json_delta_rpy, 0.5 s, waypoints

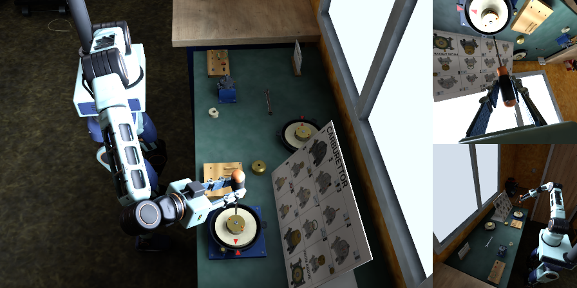R 340 -517 273, 75 47 -47, -53 85 0, 32. Camera 252 -1069 1160, 6 62 -78, 99 -10 -1

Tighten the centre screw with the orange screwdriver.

{"arm": {"position": {"x": 2.4, "y": 1.2, "z": -15.4}, "rotation": {"roll": -0.2, "pitch": 0.3, "yaw": 0.0}, "grip": 0.14}}
